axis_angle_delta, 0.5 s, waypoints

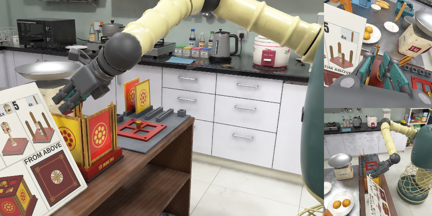R 778 291 209, 78 -1 -63, -1 -100 0, 20. Base. Camera 208 948 468, 38 -87 -31, -91 -41 1

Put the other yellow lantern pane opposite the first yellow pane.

position: 0.5 -10.9 2.7; rotation: 0.03 0.04 1.00 17.8; gripper: 2.3
base: 0.0 0.0 0.0
